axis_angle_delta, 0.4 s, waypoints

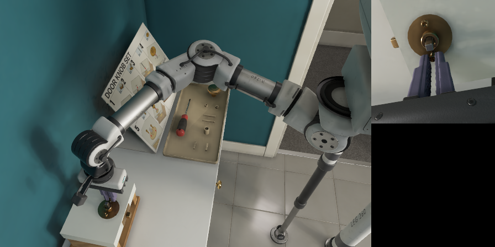R 782 199 151, 1 1 -100, 100 -1 1, 8. Base. Camera 492 546 926, 13 -63 -76, -98 -19 -1

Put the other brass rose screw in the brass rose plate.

position: 0.2 0.4 -0.1; rotation: -0.54 0.84 -0.03 0.1; gripper: 0.0
base: 0.0 0.0 0.0
